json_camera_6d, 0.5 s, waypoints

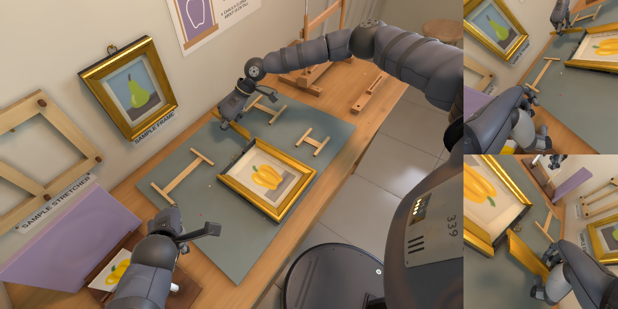R -1 -111 872, -6 42 91, -71 62 -33, 15, tips 18 26 107, 17 66 108, 7 44 63, -10 42 57, -22 42 51. L -124 200 596, 12 59 80, 35 73 -59, 25, tips 16 -19 107, 17 -75 108, 6 -44 74, -10 -40 66, -21 -39 60. Base. Camera 691, -11 -59 -80
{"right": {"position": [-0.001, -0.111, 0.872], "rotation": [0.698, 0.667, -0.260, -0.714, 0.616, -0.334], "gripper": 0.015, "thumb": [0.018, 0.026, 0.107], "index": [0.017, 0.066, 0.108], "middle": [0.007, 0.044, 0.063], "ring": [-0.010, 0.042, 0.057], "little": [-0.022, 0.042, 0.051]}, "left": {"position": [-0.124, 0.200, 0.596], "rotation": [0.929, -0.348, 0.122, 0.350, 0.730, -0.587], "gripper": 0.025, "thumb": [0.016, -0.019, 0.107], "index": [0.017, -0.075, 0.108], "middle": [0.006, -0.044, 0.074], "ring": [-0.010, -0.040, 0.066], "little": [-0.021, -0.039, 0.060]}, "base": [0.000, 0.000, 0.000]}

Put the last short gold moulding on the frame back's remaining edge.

{"right": {"position": [0.009, -0.070, 0.841], "rotation": [0.229, 0.901, -0.368, -0.971, 0.236, -0.027], "gripper": 0.000, "thumb": [0.018, 0.030, 0.104], "index": [0.019, 0.059, 0.105], "middle": [0.007, 0.045, 0.063], "ring": [-0.010, 0.042, 0.056], "little": [-0.021, 0.042, 0.051]}, "left": {"position": [-0.124, 0.201, 0.596], "rotation": [0.929, -0.349, 0.122, 0.351, 0.730, -0.587], "gripper": 0.025, "thumb": [0.016, -0.019, 0.107], "index": [0.017, -0.075, 0.107], "middle": [0.006, -0.044, 0.074], "ring": [-0.010, -0.041, 0.066], "little": [-0.021, -0.039, 0.060]}, "base": [0.000, 0.000, 0.000]}
